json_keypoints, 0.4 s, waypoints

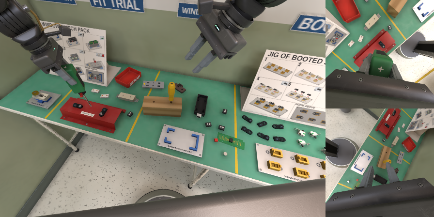R 453 -132 368, 17 43 -88, 88 33 33, 35. L 561 274 263, 5 -22 -97, -98 -22 -1, 42. Base. Head -6 53. Camera 124 -8 607, 60 -7 -80, -11 -99 0
{"right": {"points": [432.4, -184.2, 474.4, 428.2, -141.1, 359.1, 477.0, -122.9, 377.4]}, "left": {"points": [554.2, 300.2, 379.7, 530.6, 267.6, 262.5, 591.0, 280.9, 262.9]}, "base": [0.0, 0.0, 0.000], "head": [-0.112, 0.925]}

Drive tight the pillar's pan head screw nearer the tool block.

{"right": {"points": [432.2, -184.6, 474.4, 428.1, -141.5, 359.1, 476.9, -123.3, 377.4]}, "left": {"points": [533.1, 267.1, 373.4, 515.8, 234.0, 256.6, 563.9, 247.3, 256.4]}}
